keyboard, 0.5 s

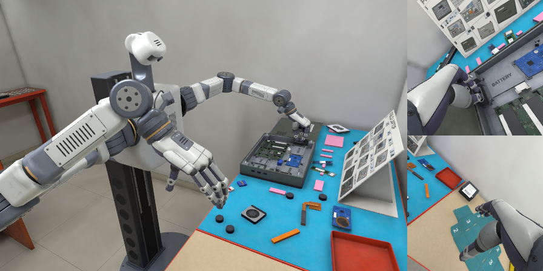R -33 324 439, 0 100 0, 94 0 -33, 96, tips 15 -12 123, 21 106 124, 4 106 125, -13 107 122, -28 104 102. L 450 568 1160, 0 100 -1, -88 0 47, 0, tips 15 -38 124, 16 -55 125, 6 -44 74, -10 -40 66, -21 -39 60. Base. Camera 628, -2 41 91, 100 5 0

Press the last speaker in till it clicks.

L> f4 thumb 0 3 0 index 0 -3 1
